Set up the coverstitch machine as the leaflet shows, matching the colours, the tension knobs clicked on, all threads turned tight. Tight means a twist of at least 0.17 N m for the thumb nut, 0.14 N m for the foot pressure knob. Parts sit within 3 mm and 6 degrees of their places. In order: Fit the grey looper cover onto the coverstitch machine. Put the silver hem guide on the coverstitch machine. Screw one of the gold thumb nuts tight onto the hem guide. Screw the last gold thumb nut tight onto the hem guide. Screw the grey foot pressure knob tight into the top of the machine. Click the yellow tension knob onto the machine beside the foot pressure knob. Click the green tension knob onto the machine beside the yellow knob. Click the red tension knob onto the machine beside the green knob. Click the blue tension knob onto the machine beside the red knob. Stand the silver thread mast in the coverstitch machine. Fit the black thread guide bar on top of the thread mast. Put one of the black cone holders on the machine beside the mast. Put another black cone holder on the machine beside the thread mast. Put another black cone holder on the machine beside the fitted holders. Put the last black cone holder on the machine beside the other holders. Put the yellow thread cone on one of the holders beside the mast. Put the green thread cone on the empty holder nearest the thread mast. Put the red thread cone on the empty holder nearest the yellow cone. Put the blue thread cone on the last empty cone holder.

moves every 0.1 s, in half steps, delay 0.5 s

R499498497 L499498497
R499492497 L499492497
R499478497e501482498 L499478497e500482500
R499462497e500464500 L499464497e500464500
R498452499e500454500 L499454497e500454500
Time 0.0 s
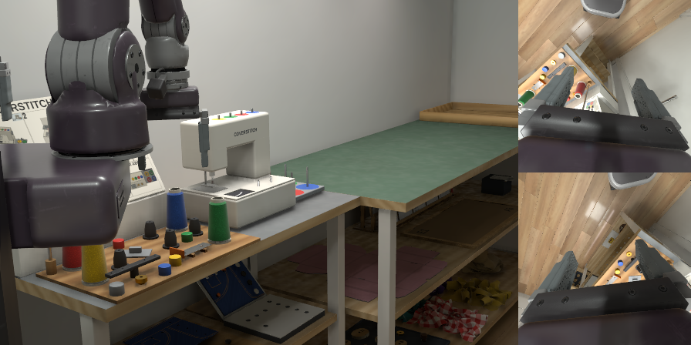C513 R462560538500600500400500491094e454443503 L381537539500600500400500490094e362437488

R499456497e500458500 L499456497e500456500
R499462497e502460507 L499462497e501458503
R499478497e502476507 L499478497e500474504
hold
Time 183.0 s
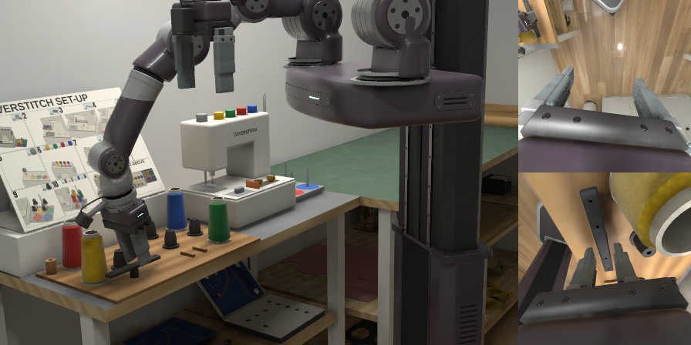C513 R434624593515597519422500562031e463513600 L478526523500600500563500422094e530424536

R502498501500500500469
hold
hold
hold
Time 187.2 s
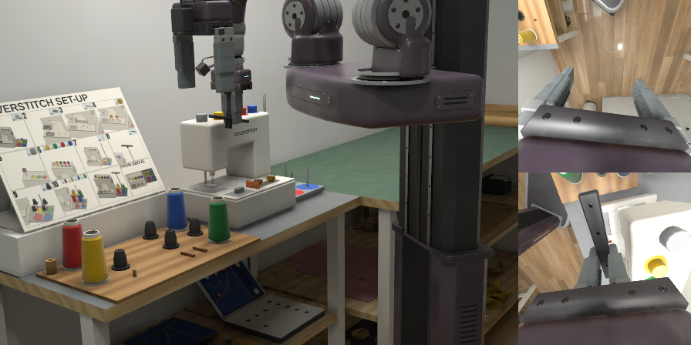C513 R483562688501600503421499562017e503442664 L478526523500600500563500422094e529424536

R537474611515502489500
R534478612512500492500
R532482611
R532486611
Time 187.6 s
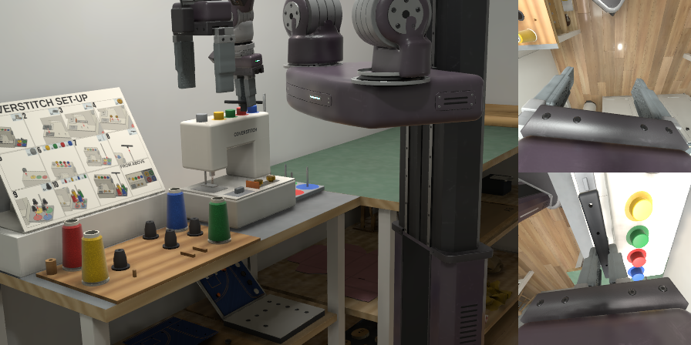C513 R492555710509599512421500562017e508441669 L478526523500600500563500422094e529424536

R532488611
R532490611
R530490606
R527492598
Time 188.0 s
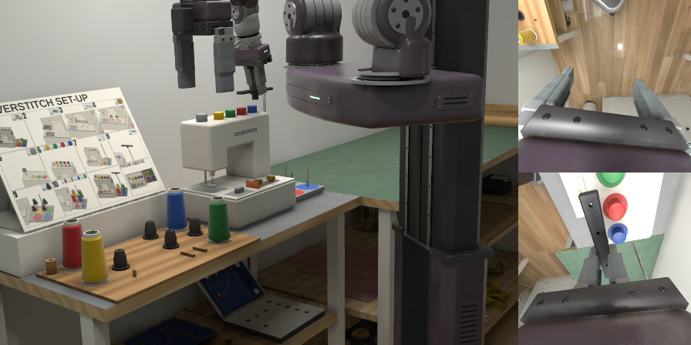C513 R500550736514597518422500562017e510445678 L478525523500600500563500422094e529424536

R520494576
R514494553
R509494527
R503498508503500499500
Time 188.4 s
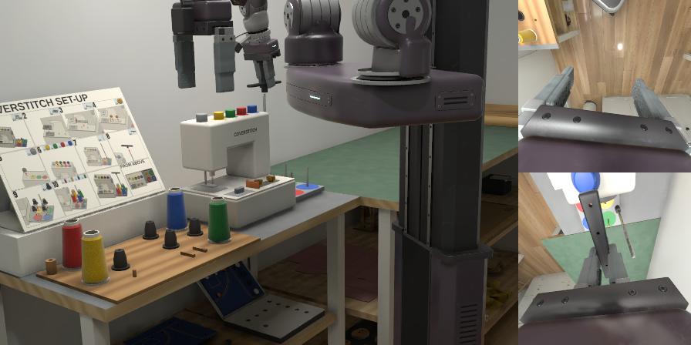C513 R506549756514597518422500562017e513453691 L478525524500600500563500422094e529424536

hold
R501498498
hold
hold
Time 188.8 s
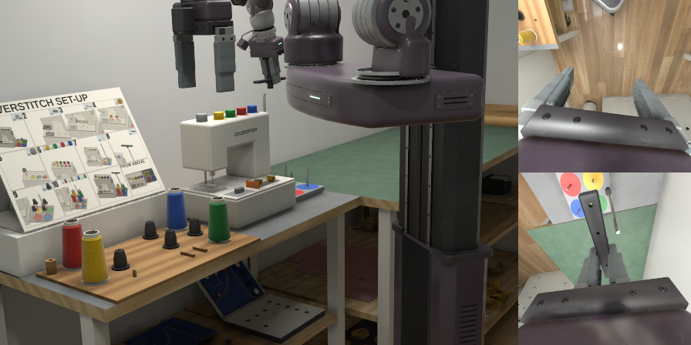C513 R509548768514597518422500562017e514460697 L478525524500600500563500422094e529424536

R501498498
hold
hold
R485500505
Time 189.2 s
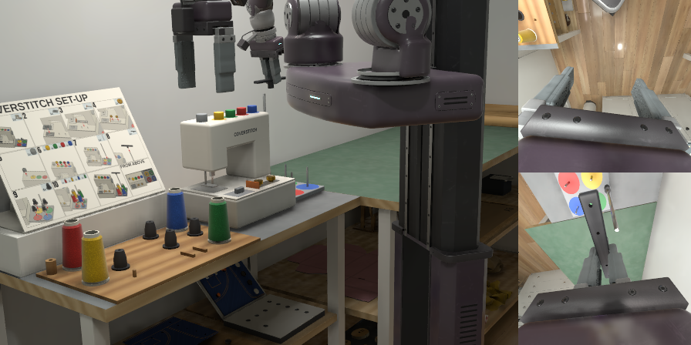C513 R509548768515597519421500562017e514460697 L478525523500600500563500422094e529424536

R473506515
R475514516
R483516511
R495510502
R501502498
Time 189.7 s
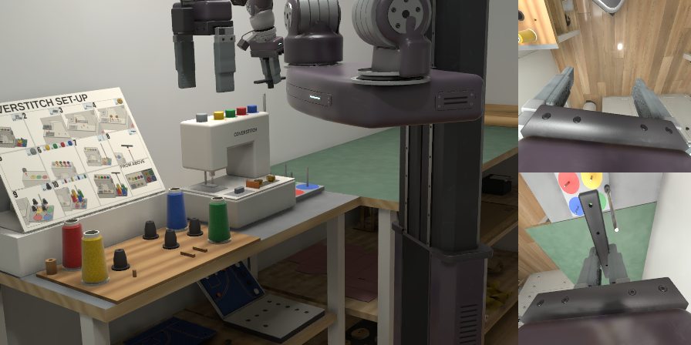C513 R508548768515597519422500562017e514460698 L478525523500600500563500422094e529424536

hold
hold
hold
hold
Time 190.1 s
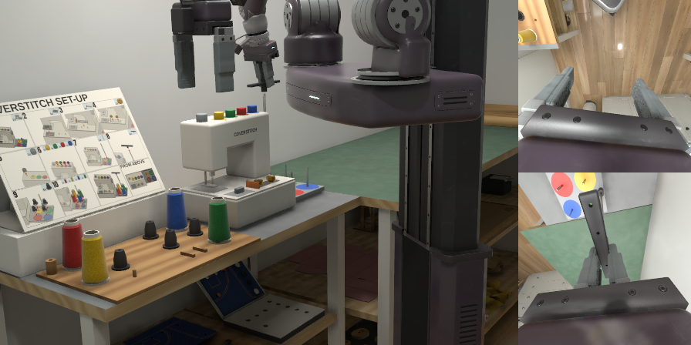C513 R503551771515597519422500562017e511465700 L478525524500600500563500422094e529424536

R502500501498498499500
R503504499
R503508499
R501508496
